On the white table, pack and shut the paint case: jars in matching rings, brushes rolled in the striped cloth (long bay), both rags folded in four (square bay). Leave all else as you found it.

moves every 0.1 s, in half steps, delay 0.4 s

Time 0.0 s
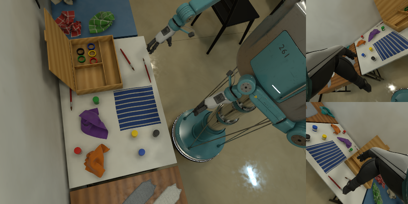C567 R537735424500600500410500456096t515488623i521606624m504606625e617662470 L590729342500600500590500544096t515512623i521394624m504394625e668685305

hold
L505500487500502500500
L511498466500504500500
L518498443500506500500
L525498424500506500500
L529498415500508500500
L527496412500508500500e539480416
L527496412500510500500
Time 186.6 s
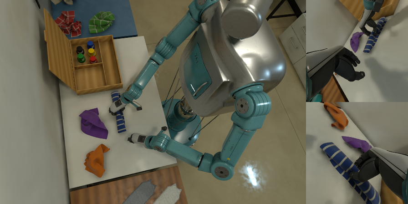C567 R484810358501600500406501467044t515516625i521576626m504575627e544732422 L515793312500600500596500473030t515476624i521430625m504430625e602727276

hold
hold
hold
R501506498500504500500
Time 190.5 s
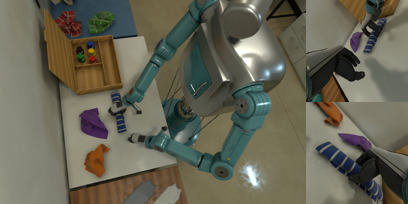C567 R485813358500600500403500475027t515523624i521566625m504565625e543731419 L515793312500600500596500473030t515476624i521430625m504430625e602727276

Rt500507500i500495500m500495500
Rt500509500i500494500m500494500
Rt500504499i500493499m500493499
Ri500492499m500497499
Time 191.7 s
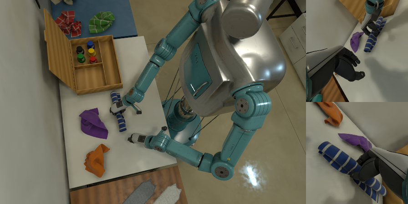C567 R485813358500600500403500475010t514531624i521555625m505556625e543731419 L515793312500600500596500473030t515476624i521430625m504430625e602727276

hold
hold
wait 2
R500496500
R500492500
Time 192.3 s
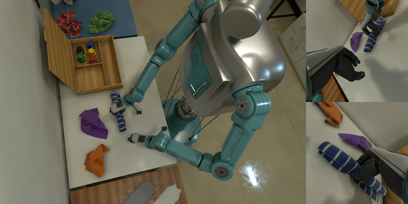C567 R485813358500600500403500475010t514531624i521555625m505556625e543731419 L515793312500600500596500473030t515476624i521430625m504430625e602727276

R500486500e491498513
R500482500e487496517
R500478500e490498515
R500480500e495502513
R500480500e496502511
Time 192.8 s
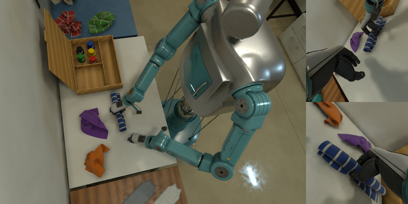C567 R485811358500600500403500475010t514531624i521555625m505556625e542731421 L515793312500600500596500473030t515476624i521430625m504430625e602727276

R500480500e496502511
R501480498
R500480500
R500484500
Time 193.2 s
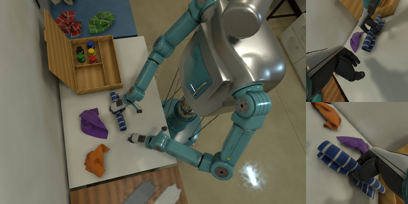C567 R485807358500600500403500475010t514531624i521555625m505556626e541731424 L515793312500600500596500473030t515476624i521430625m504430625e602727276

R500490500
R500494500
hold
hold
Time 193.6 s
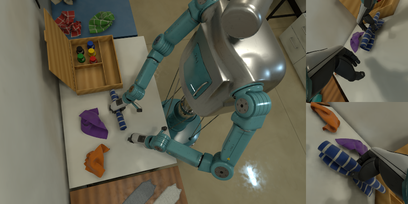C567 R485803358500600500403500475010t514531624i521555625m505556626e540731426 L515793312500600500596500473030t515476624i521430625m504430625e602727276

hold
R502486501
R502470501
R503456503
R502448505
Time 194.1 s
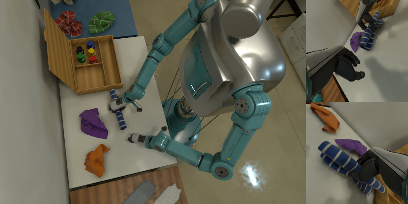C567 R485802358500600500403500475010t514531624i521555625m505556626e540731426 L515793312500600500596500473030t515476624i521430625m504430625e602727276

R501446513
R499452525502502501500
R498466540e487496544
R494476549e489496551
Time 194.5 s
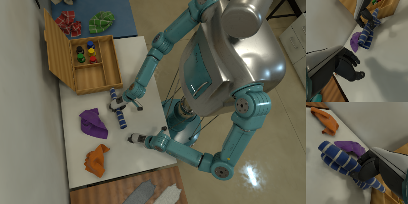C567 R485796358500600500403500475010t514531624i521555625m505556626e539731430 L515793312500600500596500473030t515476624i521430625m504430625e602727276

R489484556
R491488557
R490490558
R491494557
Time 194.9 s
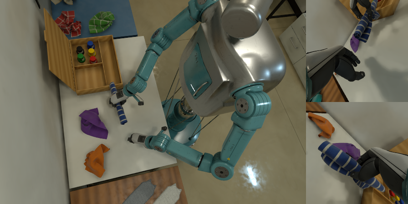C567 R485787364499600500403499476010t514531624i521555625m505556626e537731440 L515793312500600500596500473030t515476624i521430625m504430625e602727276

R490496558
R490496558
R490498558
R491498557501500498500
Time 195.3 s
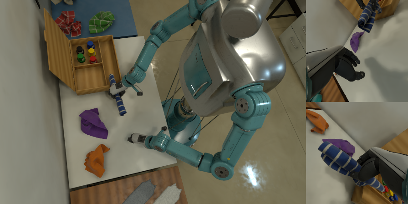C567 R483784378499600500403500475010t514531624i521555625m505556626e538730451 L515793312500600500596500473030t515476624i521430625m504430625e602727276

R489498556
R489498556e501482548
R490498558e502480550
R490498558
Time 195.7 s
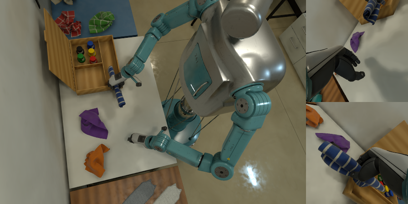C567 R481783390500600500403500476010t514531624i521555625m505556626e539729461 L515793312500600500596500473030t515476624i521430625m504430625e602727276

R490498558
R490498558
R491498557
R489498556
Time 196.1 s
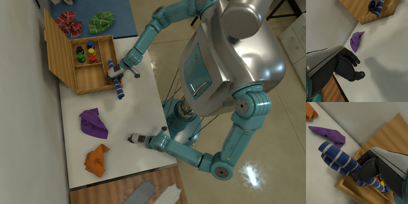C567 R479783402500600500403500476010t514531624i521555625m505556626e540725471 L515793312500600500596500473030t515476624i521430625m504430625e602727276

R489500558
R489500558
R489500558
R489502558
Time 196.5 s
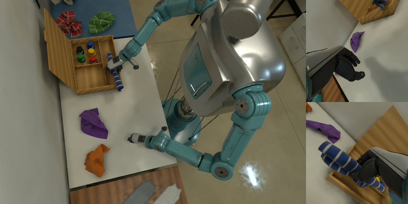C567 R477783414500600500403500475010t514531624i521555625m505556626e542721479 L515793312500600500596500473030t515476624i521430625m504430625e602727276

R489506558
R487508557e504472529
R487508557
R485508554
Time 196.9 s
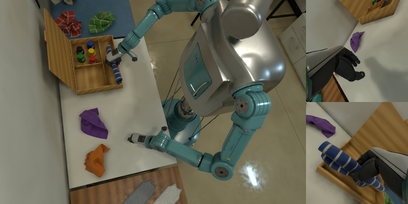C567 R474783426500600501403500476010t514531624i521555625m505556626e544716487 L515793312500600500596500473030t515476624i521430625m504430625e602727276

R490510543
R492508531
R495504518
hold
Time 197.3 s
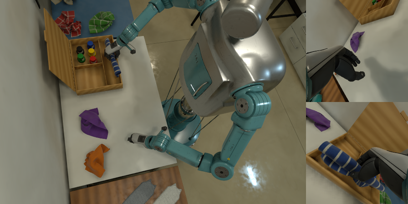C567 R472784437500600501403500476010t514531624i521555625m505556626e545711492 L515793312500600500596500473030t515476624i521430625m504430625e602727276

hold
hold
hold
hold
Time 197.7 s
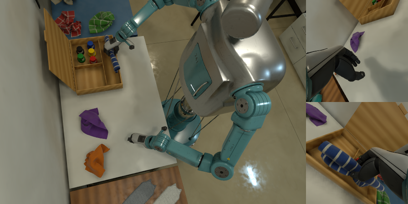C567 R471786443500600501403500476010t514531624i521555625m505556626e545710493 L515793312500600500596500473030t515476624i521430625m504430625e602727276

hold
R500502500
R498516499500502500500
R496530499500504500500
R494536498499504502500
R492536499499506502500
R494536498500506500500
R494534498500504500500
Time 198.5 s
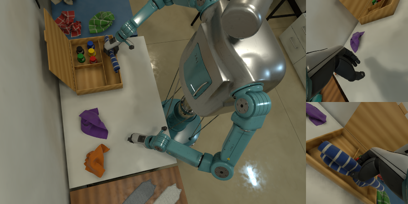C567 R470789442500600500403500477010t514531624i521555625m505556626e545712491 L515793312500600500596500473030t515476624i521430625m504430625e602727276

R496522499500502500500
R500508500
hold
hold
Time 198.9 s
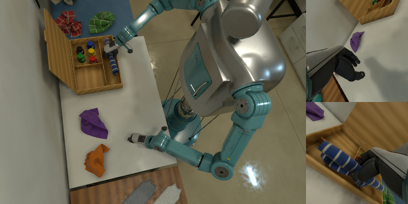C567 R469796442500600500402500480010t514531624i521555625m505556626e545717487 L515793312500600500596500473030t515476624i521430625m504430625e602727276

hold
hold
hold
R500502500
R498506499
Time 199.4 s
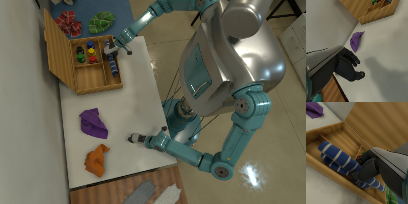C567 R469797442500600500402500481010t514531624i521555625m505556626e545717486 L515793312500600500596500473030t515476624i521430625m504430625e602727276

R496510499
R496510499
R496510499
R496510500
R496512500
R496512500
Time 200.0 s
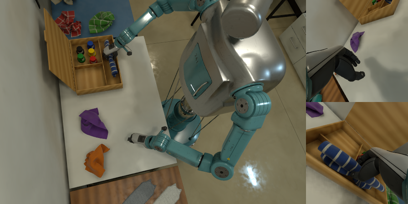C567 R468799442500600500402500481010t514531624i521555625m505556626e544718485 L515793312500600500596500473030t515476624i521430625m504430625e602727276

R496510499
R496510499500502500500
R496510499
R494510500
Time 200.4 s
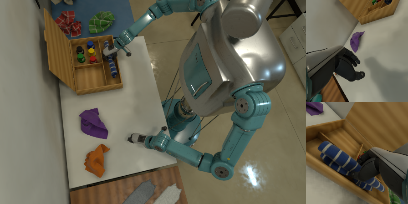C567 R467802442500600500402500481010t514531624i521555625m505556626e544719484 L515793312500600500596500473030t515476624i521430625m504430625e602727276

R494510500
R494510498
R496510499
R496510499
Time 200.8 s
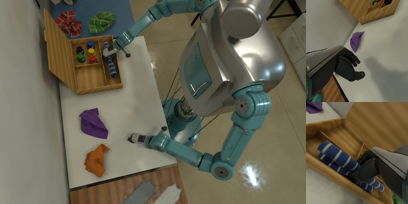C567 R466804442500600500402500482010t514531624i521555625m505556626e543720482 L515793312500600500596500473030t515476624i521430625m504430625e602727276

R496512499
R496512499
R498510499
R500510500
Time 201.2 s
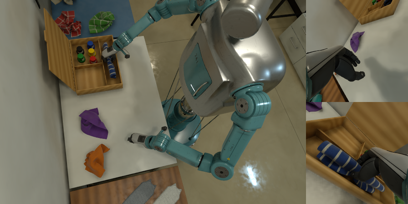C567 R465806441500600500402500481010t514531624i521555625m505556626e542721480 L515793312500600500596500473030t515476624i521430625m504430625e602727276

R500512500
R500510500
R498508499
hold
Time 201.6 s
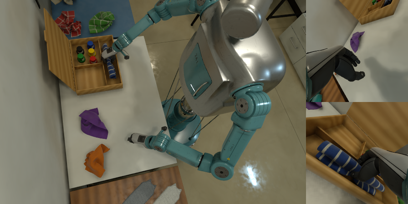C567 R465809441500600500402500482010t514531624i521555625m505556626e542722478 L515793312500600500596500473030t515476624i521430625m504430625e602727276

R500500500
hold
hold
hold
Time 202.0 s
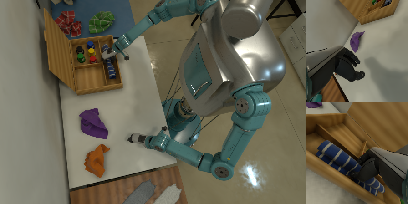C567 R465810441499600500402500482010t514531624i521555625m505556625e542723477 L516793312500600500596500473030t515476624i521430625m504430625e602727276

hold
hold
hold
hold
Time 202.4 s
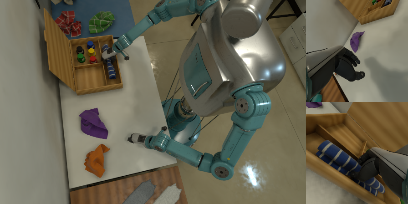C567 R465810441500600500402500482010t514531624i521555625m505556625e542723477 L515793312500600500596500473030t515476624i521430625m504430625e602727276

R500500500500498500500t502514496i500494497m500498498
R502498501t501502499i500505500m499508500
R502496501500496500500t501490500i500517500m500514500
R502496501500496500500t501486500i500519501m500519501
R500496500500496500500t500485500i500517500m500519500
R498496499498496499500i500508500m500520501
R498494499t499488500i500505500m500520502
R498492499500496500500t499485501i500506501m500524503
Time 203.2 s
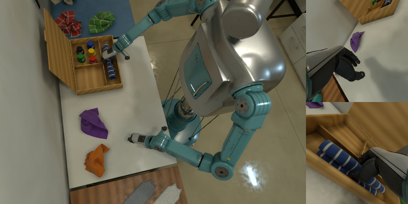C567 R466809442500600500402500480019t515528624i521564625m504560624e542722478 L516793312500600500596500473030t515476624i521430625m504430625e602727276

R498494499t499483501m500525503
R498494499500496500500t499482500i500505500m500526502
R499494497t499481500i500505500m500527503
R499494497499496502500t498480500m500528503
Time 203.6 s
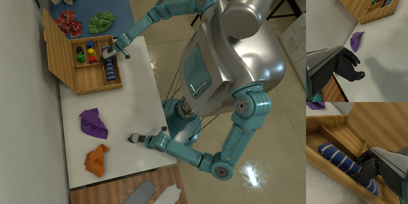C567 R466808442500600500403500478028t516526623i521574625m504566622e542721479 L515793312500600500596500473030t515476624i521430625m504430625e602727276

Rt498479500i501502500m500529503
R502506501501496498500t499482500
Rm500522502
R504508500t499482499i500501500
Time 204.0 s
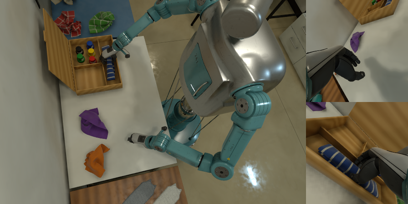C567 R465806441500600500403500476041t515520624i521578626m504575624e541720480 L516793312500600500596500473030t515476624i521430625m504430625e602727276

Rt500497500i500498500m500508502
Rt501504499i500496499m500502501
Rt501508499i500494499m500500501
R506504500t501513498i499491499m500497501
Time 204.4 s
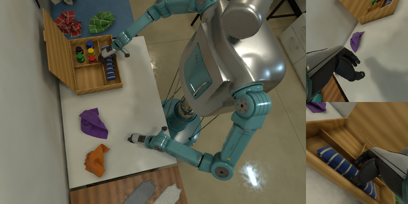C567 R464805442499600500403499475042t515519624i521577625m504576624e541720480 L515793312500600500596500473030t515476624i521430625m504430625e602727276

R504494500t500508499i499495500
R504484501t499492501i500505501m500501501
R502478501498500499500
hold
hold
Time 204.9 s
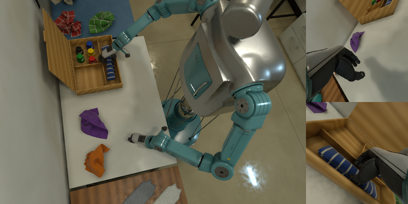C567 R465805441500600500403500475029t516528623i521570624m504574625e541720481 L515793312500600500596500473030t515476624i521430625m504430625e602727276

R500500500
hold
hold
R501484498
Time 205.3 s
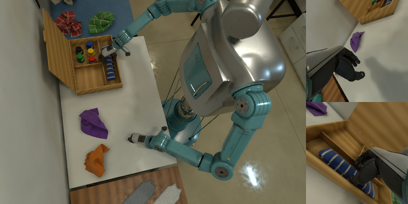C567 R465802441500600500403500475043t515518624i521576625m504576625e542718483 L515793312500600500596500473030t515476624i521430625m504430625e602727276

R501462496
R505442487
R510432474
R518436453500498500500
R527450435500494500500
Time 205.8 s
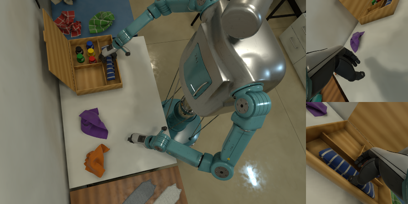C567 R466800441500600500403500475043t515518624i521576625m504576625e542717484 L515793312500600500596500473030t515476624i521430625m504430625e602727276

R534464423500492500500
R535472419500490500500
R536476417500490500500
R536476417500490500500
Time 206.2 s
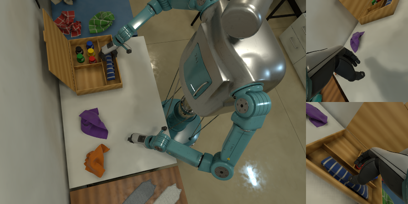C567 R468787434500600500404500474043t515518624i521576625m504576625e542714487 L515793312500600500596500473030t515476624i521430625m504430625e602727276

R535476419500492500500e487516467
R535478419500492500500e484516464
R536478417500492500500
R536478417500492500500
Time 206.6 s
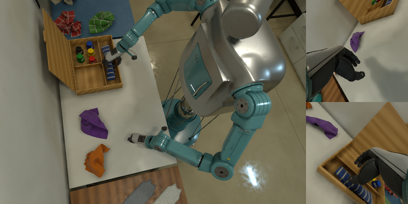C567 R477780415500600500406500466043t515518624i521576625m504576625e541718482 L515793312500600500596500473030t515476624i521430625m504430625e602727276

R531480431500492500500
R525486447
R514492469
R505496487500498500500
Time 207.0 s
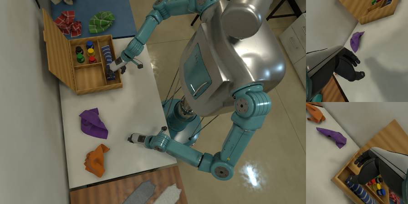C567 R483776400500600500408500462043t515518624i521576625m504576625e539723474 L515793312500600500596500473030t515476624i521430625m504430625e602727276

hold
hold
R504496501t500499500m500501500 L485494501500492500500t500497500i500502500m500504500
R509490499 L469486503500482500500t500496500i500503500m500505500
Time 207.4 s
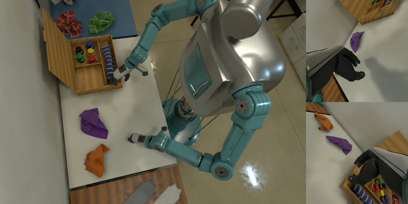C567 R488773390500600500409500459043t515518624i521576625m504576625e538725469 L515793312500600500596500473030t515476624i521430625m504430625e602727276

R513486499 L452480507500474500500m500504500
R517484500 L445478509500468500500i500503501
R517482500 L439476509500466500500i501500500m500501500
R517480500 L439474509500466500500t500494499i500503499m500503499
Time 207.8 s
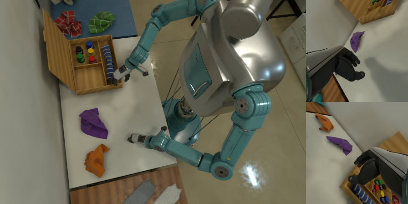C567 R489772390499600500409500458044t515517624i521576625m504577625e538724469 L512792313500600500598500479026t516474624i521432625m504433625e601728278

R517480500 L441476509500466500500t499500500i500501500m500501500
R518480498 L441478509500466500500t500496499i500504499m500501499
R520478499501500498500 L437480512500466500500t500502501i500499501m500498501
R520476497 L434480515499466502500i500500501m500499500
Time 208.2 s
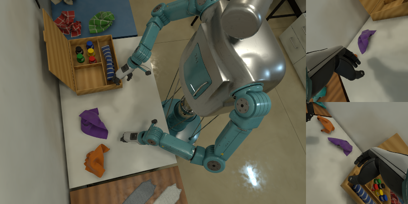C567 R492769390499600500409500458044t515517624i521576625m504577625e538724470 L500787314500600500600500503021t516471624i521434625m504436625e592733288

R522476498 L431484518499466502500i500499501
R524474499e496494505 L427486521500466500500t500501500
R526472499 L426488525500466500500
R524472499 L430490527497468501500
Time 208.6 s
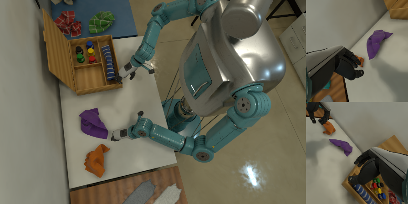C567 R496765390500600500409500459044t515517624i521576625m504577625e538724470 L489783316500600501597500524019t515469624i521436625m504436625e580734299

R520478499 L445494522497474501500
R513484499498500499500 L459494517500480500500e449460532
R507492498 L478498507500488500500
R503498499
